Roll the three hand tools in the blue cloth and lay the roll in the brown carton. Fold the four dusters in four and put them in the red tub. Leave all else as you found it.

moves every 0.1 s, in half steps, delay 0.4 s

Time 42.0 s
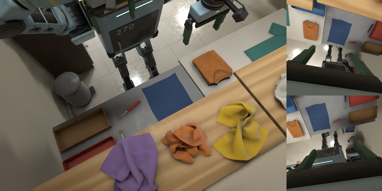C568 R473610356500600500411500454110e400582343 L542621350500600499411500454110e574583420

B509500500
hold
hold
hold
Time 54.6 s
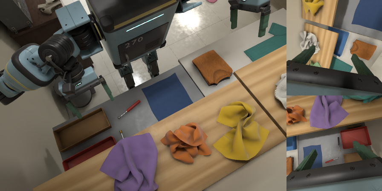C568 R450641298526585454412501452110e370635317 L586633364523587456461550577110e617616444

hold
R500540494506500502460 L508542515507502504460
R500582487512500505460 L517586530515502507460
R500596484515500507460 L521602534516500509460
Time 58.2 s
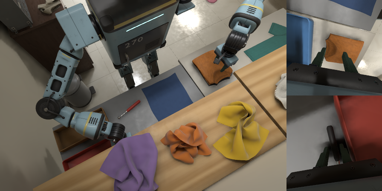C568 R461759275509597476406500465032e388677314 L591716376500600500455500589050e621643445

R500506500
R500506500
R500506500
R500506500
R500506500
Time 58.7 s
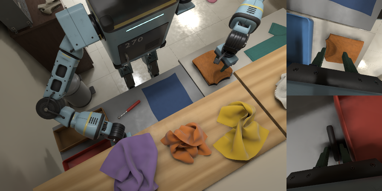C568 R461759275509597476406500465032e388678314 L591716376500600500455500589050e621643445

R500508500
R500500500
hold
hold
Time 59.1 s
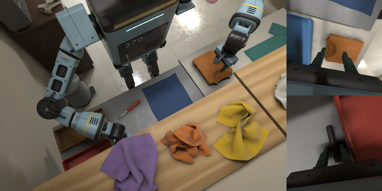C568 R461760275509597476406500465032e388678314 L591716376500600500455500589050e621643445

hold
hold
hold
R500500500500500500494
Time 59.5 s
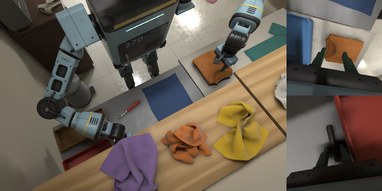C568 R461760276509597476406500465032e388678314 L591716376500600500455500589050e621643445

hold
R500500500500500500494
R500500500500500500494
hold
R500500500500500500494
hold
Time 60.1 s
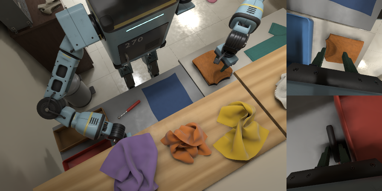C568 R461760275509597476406500465026e388678314 L591716376500600500455500589050e621643445

R500500500500500500494
hold
R500500500500500500494
hold
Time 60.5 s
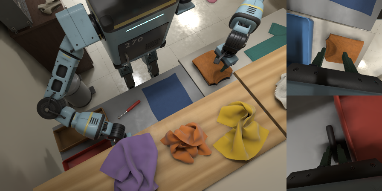C568 R461760275509597476406500465018e388678314 L591716376500600500455500589050e621643445

hold
R499460510500502500500
R500424518500500500500
R506430521500488500500
R513460524500474500500
R521476528500468500500
R528478529500466500500
R535480532500466500500
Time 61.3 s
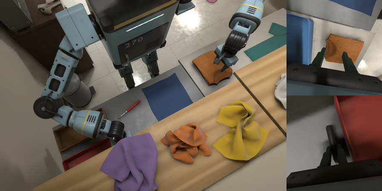C568 R461752277509597476406500465018e386675314 L591716376500600500455500589050e621643445

R542484538500466500500
R546488539500466500500
R549490538500466500500e527502486
R550492540500466500500e531502484
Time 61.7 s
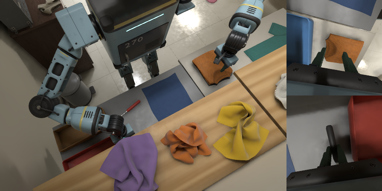C568 R465745283514597478416500445018e384672313 L591716376500600500455500589050e621643445

R549494538500466500500
R547498540502466501500
R549498538500468500500
R552498538500468500500
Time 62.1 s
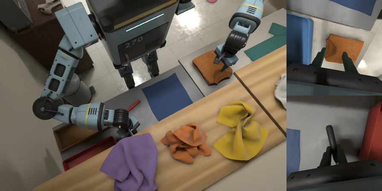C568 R473742291519597482431500428018e389673311 L591716376500600500455500589050e621643445

R553500537500466500500
R553500537500466500500
R555500541500466500500
R557500540500466500500e556506487
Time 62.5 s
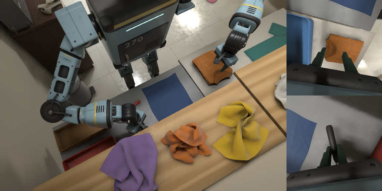C568 R486741300523597488455500411018e396675308 L591716376500600500455500589050e621643445

R559502539500466500500e560504488
R562502541500466500500e563506493
R563500543500468500500
R563502543500468500500
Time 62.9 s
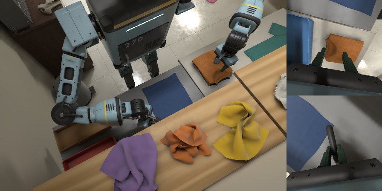C568 R497741309525597494479500402018e407678306 L591716376500600500455500589050e621643445

R565506544500466500500
R569504542501466498500
R569504542501466498500
R571506544500466500500
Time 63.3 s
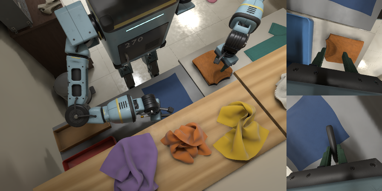C568 R509741317526597500502500400018e421679304 L591716376500600500455500589050e621643445

R567506541500470500500
R542504525500482500500
R514500509
hold
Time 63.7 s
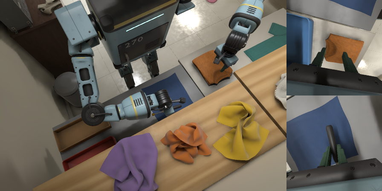C568 R524742326525597508528500404018e437681306 L591716376500600500455500589050e621643445

R498500499498500499500
hold
hold
R503526503500498500500e505506504
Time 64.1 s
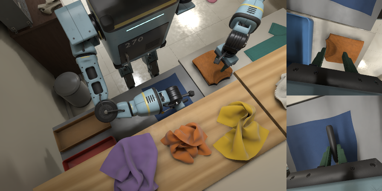C568 R535744334523597512545500411018e448682309 L592716376500600500455500589050e621643445

R503554505e508518512
R502566507500498500500
R502558504500498500500
R502536501
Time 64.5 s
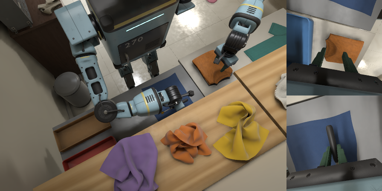C568 R535744333523597511545500411018e448682308 L591716376500600500455500589050e621643445

R502512501
hold
hold
hold
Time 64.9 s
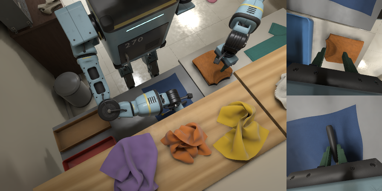C568 R536756335523597512546500411018e449687312 L591716376500600500455500589050e621643445

R500502500
R498504499
R500506500
R500508500
R500508500
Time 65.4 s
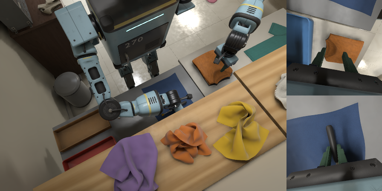C568 R536758335523597512546500411018e450687312 L591716376500600500455500589050e621643445

R500506500
R500506500
R500500500
hold
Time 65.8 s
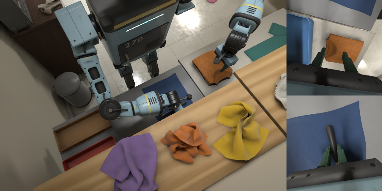C568 R536759335523597512546500411018e450688313 L591716376500600500455500589050e621643445

hold
hold
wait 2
R500500500500500500512
hold
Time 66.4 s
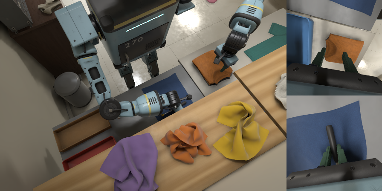C568 R536760335523597512546500411018e450688313 L591716376500600500455500589050e621643445

hold
hold
hold
hold
hold
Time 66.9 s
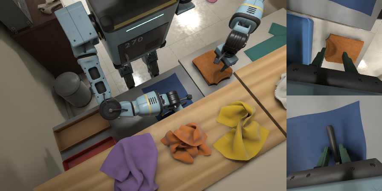C568 R536760335523597512546500411030e450688313 L591716376500600500455500589050e621643445

hold
hold
hold
hold
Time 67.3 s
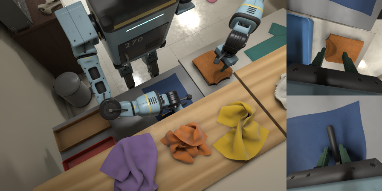C568 R536760335523597512546500411030e450688313 L591716376500600500455500589050e621643445

R491460495
R481424492
R470426486497500503500
R459450481498500509500
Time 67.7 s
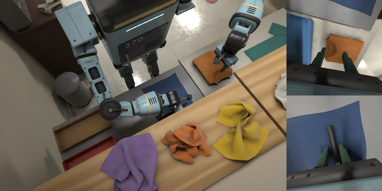C568 R536760335523597512546500411030e450688313 L591716376500600500455500589050e621643445

R445464469497500510500
R430472462494500513500
R418476457494502513500e445466475
R412480455494502513500
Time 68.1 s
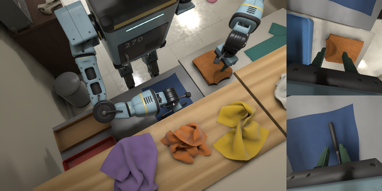C568 R532748333522597511547499411030e446683309 L591716376500600500455500589050e621643445

R411484454493500515500
R414488454493500515500
R418492452493502515500
R421494454493502515500
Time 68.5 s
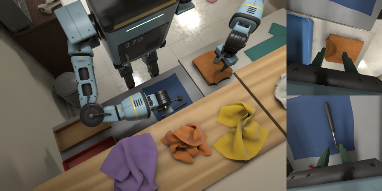C568 R515741324513599506546500411030e435677303 L591716376500600500455500589050e621643445

R424494454493500515500
R425494450494500516500
R426496448494500516500e457472498
R426496445493500515500
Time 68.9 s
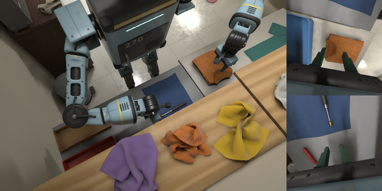C568 R496738313502600500545500411030e421671301 L591716376500600500455500589050e621643445

R426496445493500515500
R428496445493500515500
R428496442491500516500
R433498446493500515500
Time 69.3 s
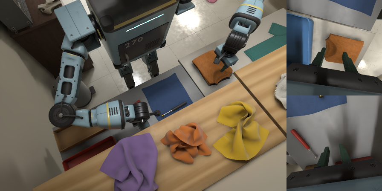C568 R479737302491599496545500411030e410666300 L591716376500600500455500589050e621643445

R457500467495500509500
hold
hold
hold
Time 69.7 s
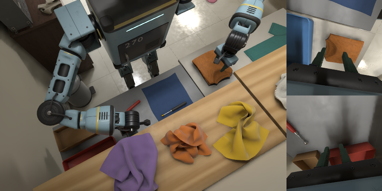C568 R464736290479597490545500411030e401662302 L591716376500600500455500589050e621643445

hold
R500498500
L500498500
R501498498e498500496 Le502506501
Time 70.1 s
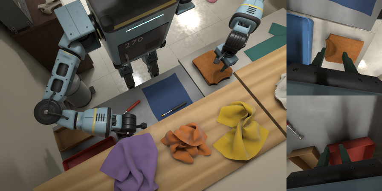C568 R460736287477597489545500411030e399661302 L591716376500600500455500589050e621643445

R501498498e496506492 L500498500e503512503
Re495514491 L500498500e505518504
Re492516491 Le505522504
Re493520489 Le505526504
Re492524488 Le505530504
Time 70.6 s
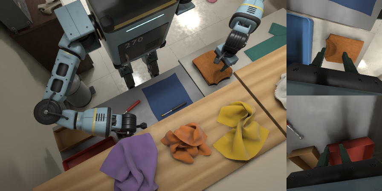C568 R460736287477597488545500411030e399661302 L591716376500600500455500589050e622643445

R500496500e492528488 Le506534502
Re493530489 Le506536502
Re493532489 Le504538501
Re495532491 L501498498e504540501
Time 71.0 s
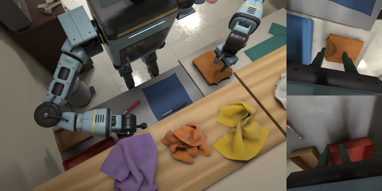C568 R460736287477597489545500411030e398665300 L591716377500600500455500589050e623648446

R500500500e496532492 Le504538498
Re496528492 Le503532497
R500502500e499530492 Le503534497
Re499530492 Le504536495
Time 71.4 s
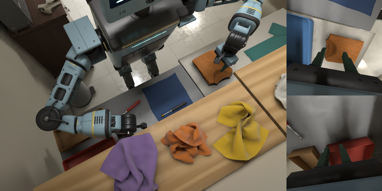C568 R460736287477597488545500411030e396671297 L591716376500600500455500589050e624656447

Re499530492 L500502500e502536494
Re501530493 Le502536494
Re501528493 Le504532493
Re501526493 Le504530493
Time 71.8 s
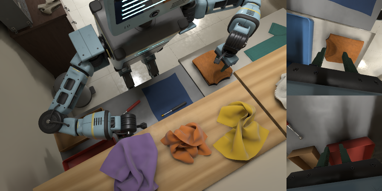C568 R460736287477597488545500411030e395678296 L591716376500600500455500589050e624664446

R500502500e502524494 Le502528491
Re501520496 L501502498e504522493
R500502500e500516497 Le502516494
Re503512497 Le501514496
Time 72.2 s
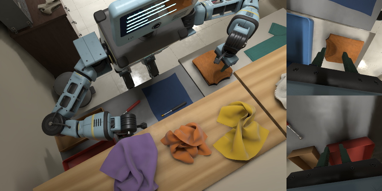C568 R460736287477597488545500411030e395685294 L591716377500600500455500589050e625672445

hold
R500502500
hold
hold
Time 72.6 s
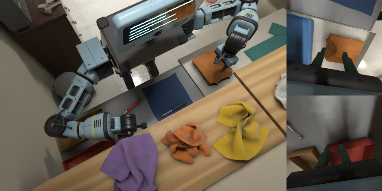C568 R460736287477597488545500411030e395689293 L592716376500600500455500589050e625677444

hold
R501504498498500499500
R504510485487500500500
R508514472476502498500e503492497
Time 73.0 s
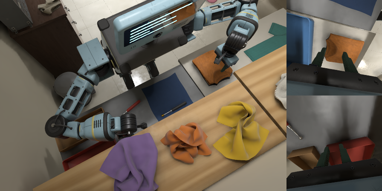C568 R460736287477597488545500411030e395690293 L592716376500600500455500589050e626678444

R508516465471502497500e503490497
R507514461469502497500
R505512460469502497500
R503512459470502498500
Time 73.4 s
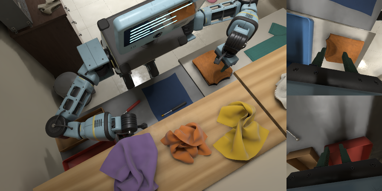C568 R461738285477596482545494411030e396690293 L592716376500600500455500589050e626678444

R502508457476502498500
R502506457483502499500
R498504456
R493504455
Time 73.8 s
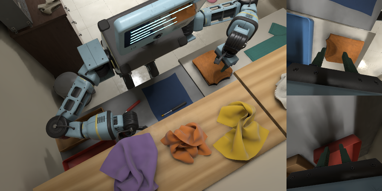C568 R462740276479590461543473414030e396690292 L592716376500600500455500589050e626679444

R489504451
R484504447
R479502444
R476502441
